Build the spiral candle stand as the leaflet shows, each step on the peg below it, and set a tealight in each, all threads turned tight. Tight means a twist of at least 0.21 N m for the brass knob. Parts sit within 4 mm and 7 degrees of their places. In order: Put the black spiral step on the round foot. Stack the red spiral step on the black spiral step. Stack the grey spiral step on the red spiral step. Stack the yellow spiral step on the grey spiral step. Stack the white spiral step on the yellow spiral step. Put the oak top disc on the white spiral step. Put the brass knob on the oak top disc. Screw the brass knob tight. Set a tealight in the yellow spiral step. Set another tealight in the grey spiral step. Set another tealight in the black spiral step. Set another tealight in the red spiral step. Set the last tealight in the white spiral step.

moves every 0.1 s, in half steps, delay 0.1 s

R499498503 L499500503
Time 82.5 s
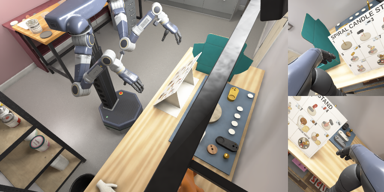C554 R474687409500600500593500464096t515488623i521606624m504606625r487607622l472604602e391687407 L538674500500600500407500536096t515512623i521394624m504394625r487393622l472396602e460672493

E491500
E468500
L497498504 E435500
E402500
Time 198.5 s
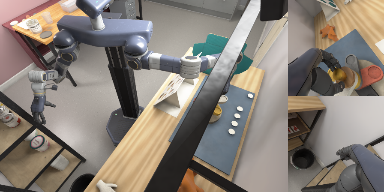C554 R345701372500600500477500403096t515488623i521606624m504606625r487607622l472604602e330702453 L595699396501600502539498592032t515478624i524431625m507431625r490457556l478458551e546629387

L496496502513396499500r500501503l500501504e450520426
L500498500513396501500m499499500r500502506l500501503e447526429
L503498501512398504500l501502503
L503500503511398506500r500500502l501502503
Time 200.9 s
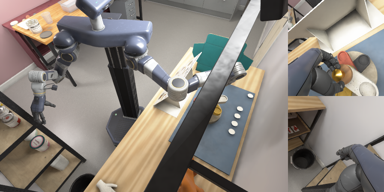C554 R344702372500600500477500403096t515488623i521606624m504606625r487607622l472604602e330702453 L595698396527595487585470457030t515476624i524431625m506431625r490460566l479461559e531644367

L499500503t500496500i500501500m500505500
Lt500499499i500502499m500501499
Lt501494498i499503499m500503498r500500499l500500499
L499498503500504500500t501489497i499506498m500505497r500500497l501500497
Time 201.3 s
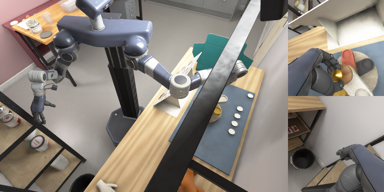C554 R344701372500600500478500403096t515488623i521606624m504606625r487607622l472604602e330701453 L595699396529596495594470482026t515474624i524433625m506433626r490460566l479461559e533642369

L500498504500542500500t501487497i499507499m500506498
L500498506500586500500r500500497l501499497e476512478
L501498508500604500500t501490497r500500497
L501496508500608500500i499506498r500500497l500500498
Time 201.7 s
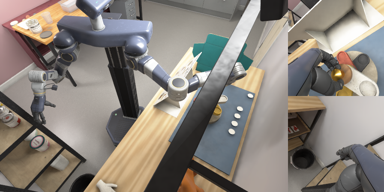C554 R344701372500600500478500403096t515488623i521606624m504606625r487607622l472604602e330701453 L595699396524596483578470445023t516472624i524434626m506434625r490460562l479460556e531644367

L503496507502610499500t500490498r500500497l500500498e459508469
L505496507502610499500e458502472
L504496505500610500500r500499497l500499498e464500476
L506496504500610500500
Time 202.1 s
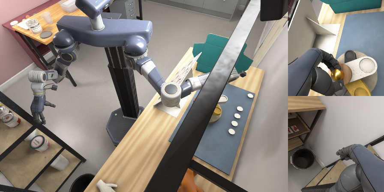C554 R344701372500600500478500403096t515488623i521606624m504606625r487607622l472604602e330701453 L595699396504596471512470405023t515473624i524434625m506434625r491460559l479460553e523646361

L505496502502610499500e474490485
L506496500501610497500t501489497r499499499l500499499
L506496500501610497500e492470497
L506496500501610497500
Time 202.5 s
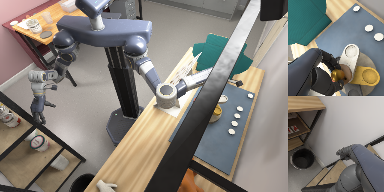C554 R344701372500600500478500403096t515488623i521606624m504606625r487607622l472604602e330701453 L595699396481595477437470428023t515473624i523435625m506434625r490459557l478459552e517644358

L504496498502610499500r500499499l500500499e510462509
L503496497500610500500
L503498497499610498500e526458522
L502496495499610498500
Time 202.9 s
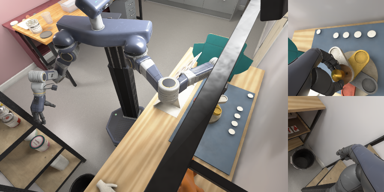C554 R344701372500600500478500403096t515488623i521606624m504606625r487607622l472604602e330701453 L595699396470595497405470488023t516473624i523435625m506435625r490458556l478458551e519636359

L500496496499610498500e537496526
L500496496498610501500
L498496494498610501500
L496496495497610499500t498488497i500505499r500499499e534494529
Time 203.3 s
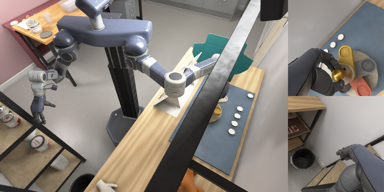C554 R344702372500600500478500403096t515488623i521606624m504606625r487607622l472604602e330701453 L595699396480595522434470569023t517473624i524435625m506435625r490458556l478458551e527633365

L495496498498612501500
L495496498498612501500e529490529
L495496498498610501500
L494496500499610503500e519500520
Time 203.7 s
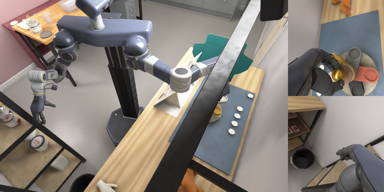C554 R344701372500600500478500403096t515488623i521606624m504606625r487607622l472604602e330701453 L595699396503595530506470595023t516473624i525434625m506434625r490457556l478458551e533632370

L494496500499612503500
L494496502499606503500t498492498i499504499m500504498
L494496502499572503500t499497499i499502499m500502499e503506503
L496496502499532503500t500501500i500499500m500499500
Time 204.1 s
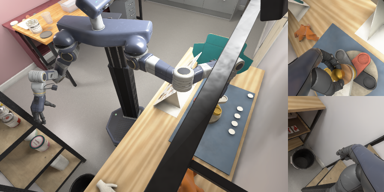C554 R344701372500600500478500403096t515488623i521606624m504606625r487607622l472604602e330701453 L595699396523595519572470563023t516472624i525434625m506434625r490457556l478458551e537635373

L496496500501512502500t500502500i500498500m500498500
L496494502500502500500t500503500i500497500m500497500
L497494499498462501500t500504500i500496500m500496500
L501496497498416501500t499505500i500496500m500496500r500501502l500501501
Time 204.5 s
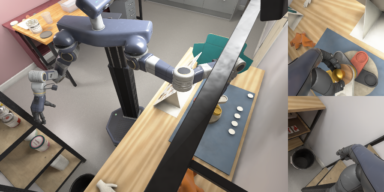C554 R344701372500600500478500403096t515488623i521606624m504606625r487607622l472604602e330701453 L595699396524595518575470560030t516475624i524431625m506431625r490457556l478458551e536634373

L502498499500394500500m500497500r500502506l501502505e491486493
L504500500500390500500t499502500i499499500r500501504l500501504
L503500503498390501500r500501506l501501506e480488484
L504498505500390500500r500501505
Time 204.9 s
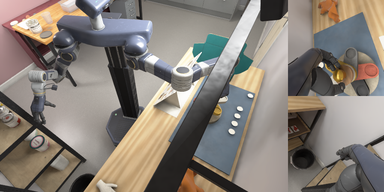C554 R344701372500600500478500403096t515488623i521606624m504606625r487607622l472604602e330701453 L595699396506596529520471594037t516479624i524427626m506428625r490459560l478460554e535632372

L503496503500390500500r500501505l501501504e469518467
L503498503500390500500r500500502l500500502
L502500506500390500500r500500501l500500501e465514469
L503498507500390500500
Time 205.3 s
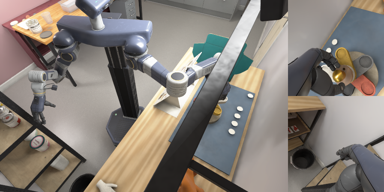C554 R344701372500600500478500403096t515488623i521606624m504606625r487607622l472604602e330701453 L595699396480596522435471570037t515480624i524427626m506427625r490460566l479461559e529634366

L501498508500390500500e462518470
L499500507500390500500e462522472
L499498507499390498500
L499498507500390500500e470532480
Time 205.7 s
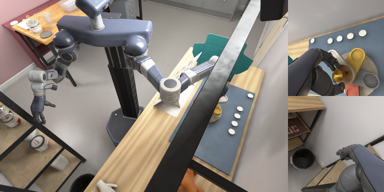C554 R344701372500600500478500403096t515488623i521606624m504606625r487607622l472604602e330701453 L595699396471596499404471499037t515480624i524427626m506427625r490460566l479461559e521638360

L497500508500390500500
L496498506500390500500
L496498506500388500500e503526501
L496500506498388501500
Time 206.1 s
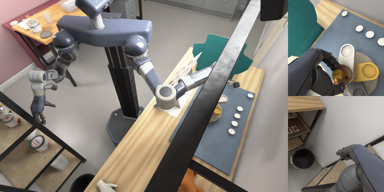C554 R344702372500600500478500403096t515488623i521606624m504606625r487607622l472604602e330701453 L595698397479596480430471435037t515480624i524427626m506427625r490460566l479461559e517646357

L495500504498390501500e520508511
L495500504500390500500
L494498502500388500500e532488519
L493498503498388501500
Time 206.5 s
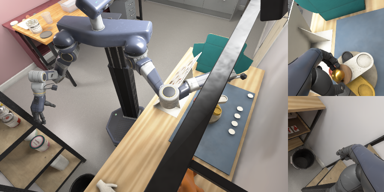C554 R344701372500600500477500403096t515488623i521606624m504606625r487607622l472604602e330701453 L595699397504596471512471405037t515480624i524427626m506427625r490460566l479461559e521649360

L494498500498390501500e539482527
L496500500500390500500t500497500i500504500m500503500
L497500497499390498500t500496500i500505500m500505500e538484530
L497502497498394501500t500496500i500505500m500505500
